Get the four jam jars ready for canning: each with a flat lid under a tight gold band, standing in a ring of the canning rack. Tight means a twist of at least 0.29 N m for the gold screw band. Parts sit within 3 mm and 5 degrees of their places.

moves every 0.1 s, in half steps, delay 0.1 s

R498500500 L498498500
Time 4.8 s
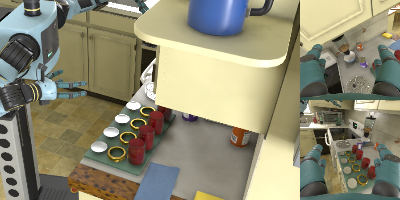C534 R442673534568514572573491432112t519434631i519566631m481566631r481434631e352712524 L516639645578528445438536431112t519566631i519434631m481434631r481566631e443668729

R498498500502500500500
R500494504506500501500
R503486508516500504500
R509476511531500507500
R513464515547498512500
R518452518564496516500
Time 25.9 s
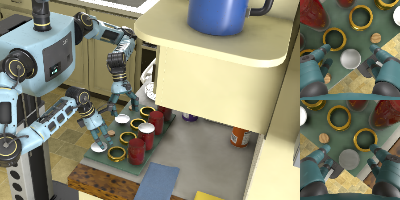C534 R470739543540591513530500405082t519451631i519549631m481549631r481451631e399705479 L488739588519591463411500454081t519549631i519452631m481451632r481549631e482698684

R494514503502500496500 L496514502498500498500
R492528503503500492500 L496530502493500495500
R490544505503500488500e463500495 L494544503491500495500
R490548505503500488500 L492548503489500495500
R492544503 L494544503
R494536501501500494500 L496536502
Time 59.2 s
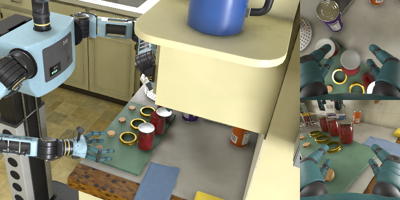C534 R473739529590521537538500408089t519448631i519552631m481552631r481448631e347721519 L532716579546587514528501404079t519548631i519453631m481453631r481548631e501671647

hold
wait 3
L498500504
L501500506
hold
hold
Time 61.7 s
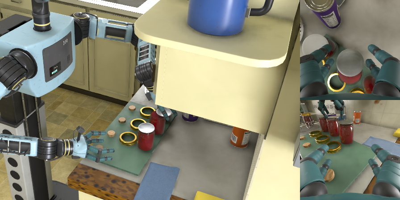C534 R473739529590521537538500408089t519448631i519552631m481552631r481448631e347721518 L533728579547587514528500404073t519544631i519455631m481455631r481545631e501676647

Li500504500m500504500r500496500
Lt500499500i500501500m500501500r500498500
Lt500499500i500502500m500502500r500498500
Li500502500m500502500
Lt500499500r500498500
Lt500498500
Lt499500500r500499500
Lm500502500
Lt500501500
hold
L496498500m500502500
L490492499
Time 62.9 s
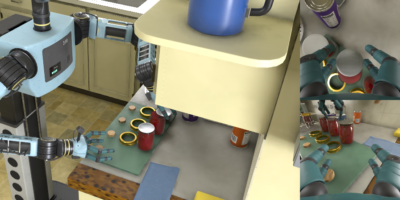C534 R473739529590521537538500408089t519448631i519552631m481552631r481448631e347721519 L533728579547587514528500404063t518539631i519460631m481460631r481540631e501676647

L482488496m500503500
L469490493e501490490
L463496489m500503499
L467506491
L480512496r500498500
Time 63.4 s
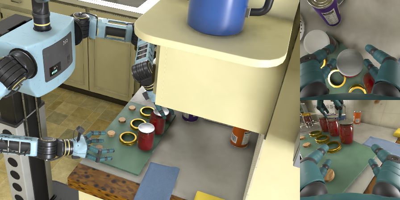C534 R473739529590521537538500408089t519448631i519552631m481552631r481448631e347721518 L529726577547587514528500404063t519539631i519460631m481461631r481540631e501675646

L490512499m500502500
hold
Lr500497500
hold
hold
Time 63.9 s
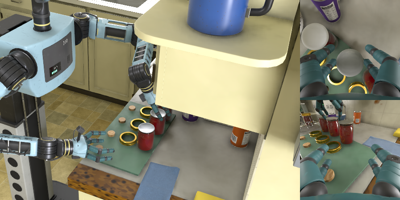C534 R473739529590521537538500408089t519448631i519552631m481552631r481448631e347721518 L527728577547587514528500404063t519539631i519460631m481461631r481540631e501676646

Lt500511500i500490500m500490501r500510500
L498498502m500488501r500512500
Lm500488500
Lm500495500r500505500
Lr500501500
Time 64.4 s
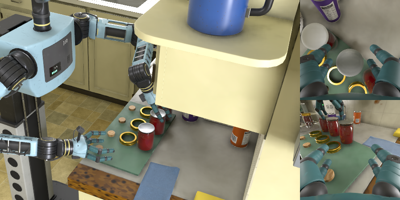C534 R473739529590521537538500408089t519448631i519552631m481552631r481448631e347721518 L526728577547587514528500404082t519550631i519451631m481450632r481550631e501676646

Lm500501500
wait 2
L498470502
L496442500496496500500
L486416497480478500500
L471412495460456500500
L459428492440432502500
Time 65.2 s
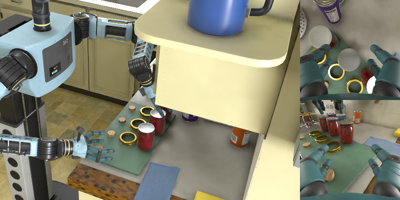C534 R473739529590521537538500408089t519448631i519552631m481552631r481448631e347721518 L525719576546588511533495406083t519550631i519451631m481450631r481550631e501673646

L451454489426416507500
L447478487421408511500
L446492485419404518500
L444502485422402521500
L442506485422400527500
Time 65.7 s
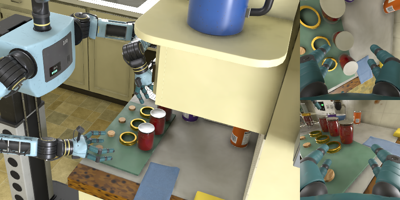C534 R473739529590521537538500408089t519448631i519552631m481552631r481448631e347721518 L516712573540591490578460452083t519550631i519451631m481450631r481550631e501676652

L439512488425400533500
L437518490427400539500
L431530492432400543500
L425546493438400546500
L426574485452402549500
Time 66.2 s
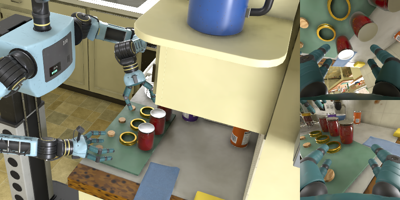C534 R473739529590521538538500408089t519448631i519552631m481552631r481448631e347721518 L503716570533589469592477532083t519550631i519451631m481450631r481550631e498688658

L432596476466410549500
L450608462484426544500
L470604455498444538500
L486584457505462528500
L493562467506476520500
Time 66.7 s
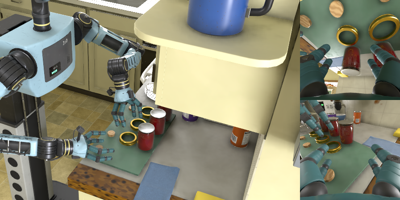C534 R473739529590521537538500408089t519448631i519552631m481552631r481448631e347721518 L493734563523592470563510577083t519550631i519451631m481450631r481550631e492703654

L496536480503486512500
L497518492
L498506498500498502500
hold
hold
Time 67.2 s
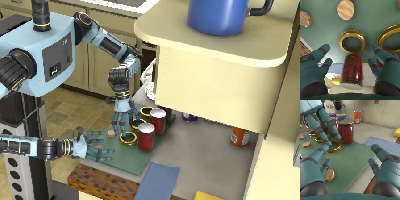C534 R473739529590521537538500408089t519448631i519552631m481552631r481448631e347721518 L492741560519595473555512583083t519550631i519451631m481450631r481550631e490707648

hold
L500506500509500505500
L502516500515500511500
L506524497524500516500
L506530497528500519500
L506534497530500521500
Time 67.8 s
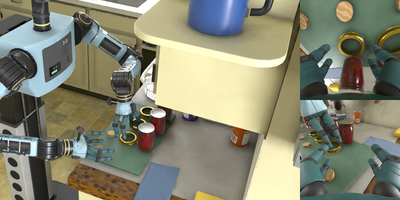C534 R473739529590521537538500408089t519448631i519552631m481552631r481448631e347721518 L493744559513597482555509583083t519550631i519451631m481450631r481550631e490706645

L504538498530500519500
L502538498524500516500
L500532500517500510500
L500520502509500507500
L498510502504500504500
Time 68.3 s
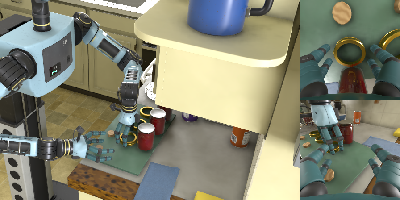C534 R473739529590521537538500408089t519448631i519552631m481552631r481448631e347721518 L493751559501600499554500584083t519550631i519451631m481450631r481550631e490706636

hold
hold
hold
Lt500494500i500505500m500505500r500495500
Lt500488500i500511500m500511500r500489500
Lt500488500i500511500r500489500
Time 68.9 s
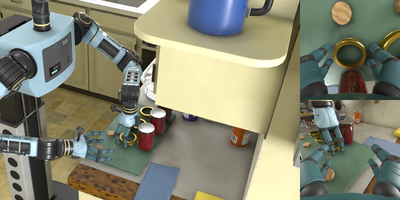C534 R473739529590521537538500408089t519448631i519552631m481552631r481448631e347721518 L493752559500600500554500584078t519547631i519453631m481452632r481548631e490706635

Lt500488500i500511500m500511500r500489500
Lt500495500i500504500m500509500r500490500
Lt500501500i500499500m500499500r500496500
Lt500497499i500505499m500504499
Lt500493499i500511499m500510499r500492499
Lt500491499i500514498m500514498r500489498
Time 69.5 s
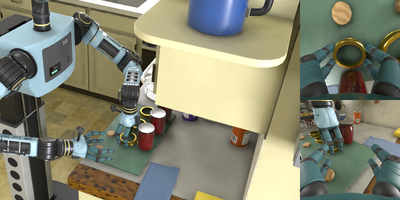C534 R473739529590521537538500408089t519448631i519552631m481552631r481448631e347721518 L493752559500600500554500584063t519538631i519459631m481459631r481538632e490706635

Li500513499m500513499
hold
Lm500512499r500489499
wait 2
L498476502
L498448502
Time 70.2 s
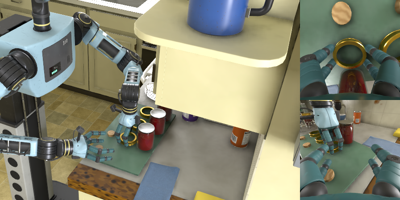C534 R473739529590521537538500408089t519448631i519552631m481552631r481448631e347721518 L493752559500600500554500584060t519537631i519461631m481461631r481538631e490706635

L498412502e519462492
L496392502e529442491
Re499488472 L496412504e528446493
Re499476444
Re501464424
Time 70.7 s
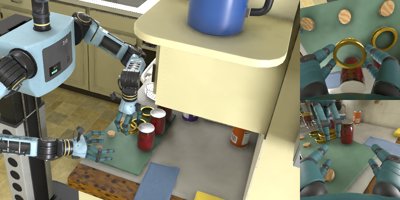C534 R473739529590520537538500408089t519448631i519552631m481552631r481448631e347721518 L493736559500600500554500584060t519537631i519461631m481461631r481538631e493699634

R500500502e505460419 L498488502
R509504511500506502500 L500458500e514464497
R523508526498510502500 L504422500500494500500e526426494
R542510544498520502500 L529414487500472500500e529402487
R560514561498526502500e539596661 L560432474500448500500e520412474
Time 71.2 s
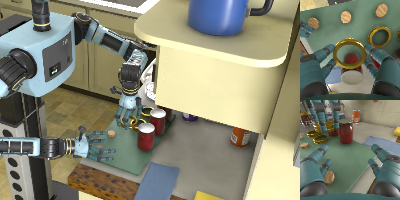C534 R475740531591521534535500406089t519448631i519552631m481552631r481448631e349715505 L493728559500600500553500585060t519537631i519461631m481461631r481538631e496693634

R573518570500534502500e554598714 L579462465500430500500
R581522575500536502500e569570725 L587484462500426500500
R577520571500534500500e574538708 L573496465498436500500
R570518566500530500500e571512676 L556500473498452498500e489500467
R553514553500524500500e556498627 L533500485498470498500e492508479
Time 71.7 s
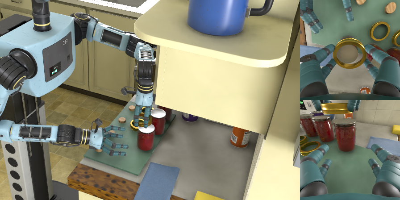C534 R490744544597521514514500401089t519448631i519552631m481552631r481448631e359731540 L508722552499600501512499599060t519537631i519461631m481461631r481538631e497681627

R538508541500518498500
R520504524
hold
L498500498500500498500
hold
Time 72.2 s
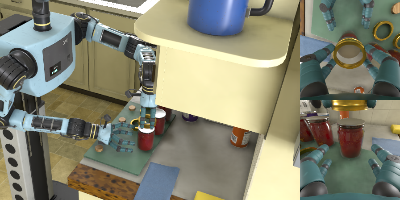C534 R496745550598520504505500400089t519448631i519552631m481552631r481448631e366731558 L511722551499600500502500600060t519537631i519461631m481461631r481538631e496682624

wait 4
R498500502
hold
hold
hold
Re502502496
R498498502e501506484
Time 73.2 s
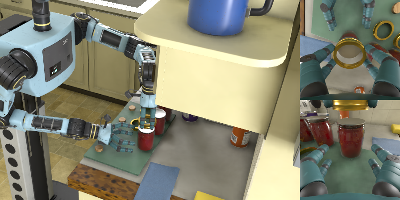C534 R496746550598521504504500400089t519448631i519552631m481552631r481448631e366730558 L511722550500600500503500600060t519537631i519461631m481461631r481538631e496682624

Re499510470
R502498502e501512464
R518502500e517516470 L496498500500502500500
R538504500e540518478 L494498499500504500500
R556508501e559520486
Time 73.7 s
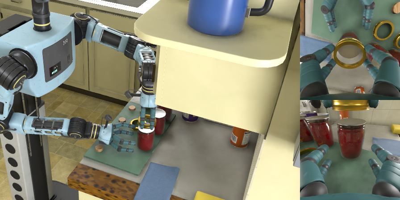C534 R498746550598520504504500400089t519448631i519552631m481552631r481448631e367732554 L511722550500600500503500600060t519537631i519461631m481461631r481538631e496682624

R564508500e568518494
R558506501e562514498
R548504502e552508499
R530500501e534504501
Re518502500
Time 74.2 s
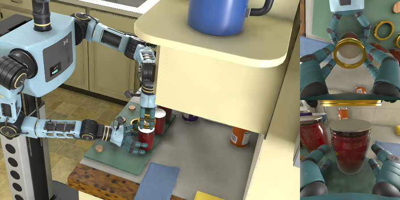C534 R509747550598520504505500400089t519448631i519552631m481552631r481448631e378735552 L511722550500600500504500600060t519537631i519461631m481461631r481538631e496682624

hold
hold
Rt500504500i500495500m500495500r500505500
Rt500511500i500488500m500488500r500513500
Rt500511500i500488500m500488500
Rt500511500i500488500m500488500r500512500
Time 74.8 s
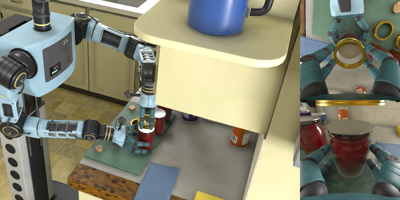C534 R510747550598521504505500400075t519455631i519546631m481545631r481455631e380736552 L511722550500600500504500600060t519537631i519461631m481461631r481538631e496682624

Ri500494500m500494500r500505500
Rt500501500m500495500r500505500
Rt500503500i500490500m500490500r500510500
Rt500505499i500488499m500488499r500512499
hold
hold
Ri500490499
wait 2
Rt500506500i500486499m500486499r500514499 L498516502t500490499i501515498m501515498r501486498
Rt500512499i500478497m500478497r500523497 L498530502t500484498i501524496m501523496r501478496
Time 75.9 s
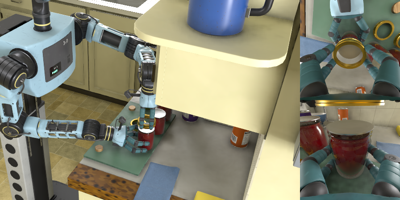C534 R511747550598521504504500400064t519461631i519541631m481540631r481460631e380736552 L511722550500600500504500600060t519537631i519461631m481461631r481538631e496682624

Rt500514499i500475496m500475496r500526496 L498538502t499483497i501526495m501526495r501475495
L498532502i501526495m501526495r501475495
Ri500475496 L498526502i501526495m501526495r501475495
Rm500475496 L498522502i501526495m501526495r501476495
hold
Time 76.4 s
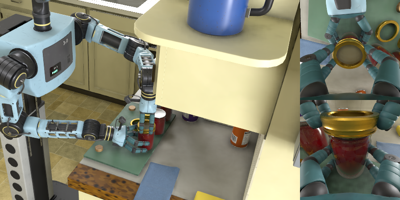C534 R511747550598521504505500400062t519462631i519540631m481540631r481461631e380736552 L511728550500600500504500600058t519536631i519462631m481462631r481537631e496684624

hold
hold
R498500500500496500500 L496502500500536500500
R498500500500492500500 L498502500500574500500
R498500500500488500500 L498502500500612500500
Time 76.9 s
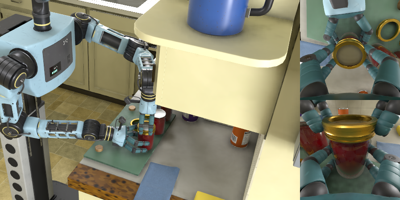C534 R510747550598521505505500400062t519462631i519540631m481539631r481461631e380736552 L511729550500600500512500599058t519536631i519462631m481462631r481537631e496685625

R498500500500486500500 L498502500500632500500
R498500500500484500500 L496502500500642500500
R498500498500482500500 L496502500500646500500
R500500498500482500500 L498502500500648500500
R500500498500482500500 L498502498500648500500
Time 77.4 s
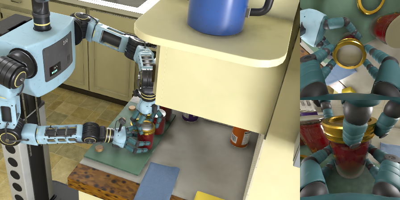C534 R510747551597521515515500401062t519462631i519540631m481539631r481461631e380737542 L511730551500600500586500552058t519536631i519462631m481462631r481537631e497682625

R500500498500482498500 L498502498500648500500
R500500498500482498500 L498502500500648500500
R500500498500482498500 L498502500500646500500
R502500498500482500500 L498502500500646500500
R500498500500480500500 L498502500500646500500
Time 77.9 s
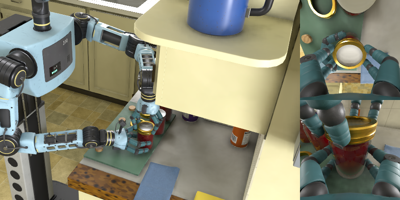C534 R510747550594520526526500403062t519462631i519540631m481539631r481461631e382737528 L511730550500600500589500454058t519536630i519462631m481462631r481537631e497680625

R500500498500480500500 L498502500500648500500
R500498500500482500500 L498502500500648500500
R500500500500482500500 L498502502500648500500
R500498500500482500500 L498502502500646500500
R500498500500482500500 L498502502500646500500
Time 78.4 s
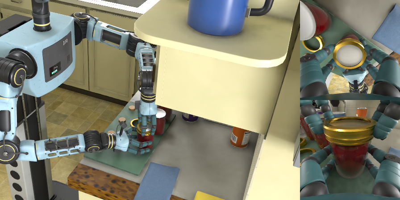C534 R510747550591521537537500407062t519462631i519540631m481539631r481461631e385734513 L511730550500600500508500400058t519536630i519462631m481462631r481537631e497678626

R500498502500482500500 L500502502500646500500
R500498500500482500500 L500502502500646500500
R500498504500480498500 L500502502500648500500
R500498504500480498500 L500502502500648500500
R501496508500480500500 L500502502500648500500
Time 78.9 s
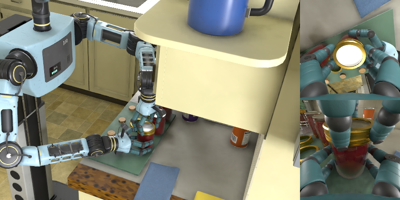C534 R510747551586520548548500413062t519462631i519540631m481539631r481461631e392726498 L511730550500600500420500440058t518536630i519462631m481461631r481537631e498676626

R500500500500482500500 L500502500500646500500
R500500500498484500500 L500504500500646500500
R499500494498484500500 L500504500500646500500
R500500496498484500500 L500504500500648500500
R500500496498482500500 L500502500500644500500
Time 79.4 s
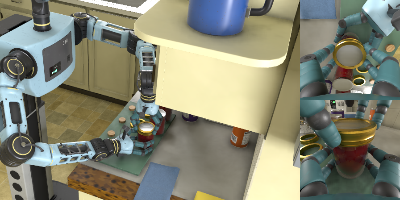C534 R510747551580520557558500418062t519462631i519540631m481539631r481461631e406707482 L511731551500600500407500536058t518536630i519462631m481462631r481537631e498675626

R498500498500484500500 L500502500500632500500
R498500500500484500500 L500502500500614500500
R498500502500488500500 L498502500500588500500
R498500502498490500500 L498502502500564500500
L498502502500538500500
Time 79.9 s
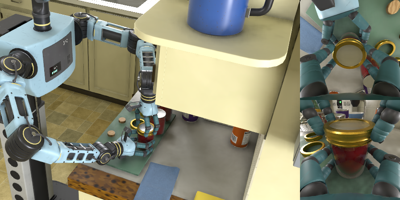C534 R511747550575520563565500424062t519462631i519540631m481539631r481460631e415696479 L511731550500600500462500593058t519536630i519462631m481462631r481537631e498674626

R496500504
R496500504500496500500 L498502502500510500500
hold
hold
hold
R497498506t500507499i500488499m500488499r500514498 L498500502
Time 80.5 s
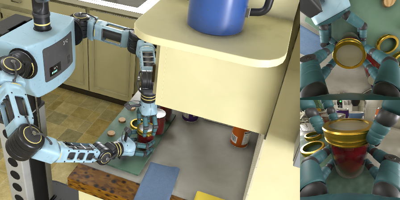C534 R511747549574521563565500424062t519461632i519539631m481538631r481460632e415695479 L511731550500600500473500596058t519535630i519461631m481462631r481536631e498674626

Rt500501500i500501500m500501500r500501500
Rt500498500i500502500m500502500r500498500 L498498502
R494496505t500496500i500504500m500504500r500496500 L498492502
R479494492t500490500i500511500m500511500r500490500 L498470502500500500500
R462490475t500488500i500512500m500514500r500488500 L498442502500494500500
R440486459t500492500i500509500m500510500r500493500 L496408502500488500500
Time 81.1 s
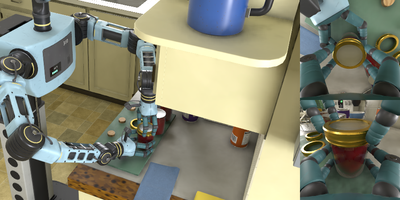C534 R510747549574521565566500425073t519455632i519544631m481543631r481455632e415694479 L511730550500600500474500597058t519536630i519462631m481462631r481536631e498674626

R425480455500502500500i500504500m500504500r500498499 L494386505500484500500
R417478474500512502500 L496372516500478500500
R420476499500522502500e390528488 L499376534500470500500
R430474527498528502500e392554506 L502406566500462500500
R442476544498528500500e423548511 L505442596500456500500
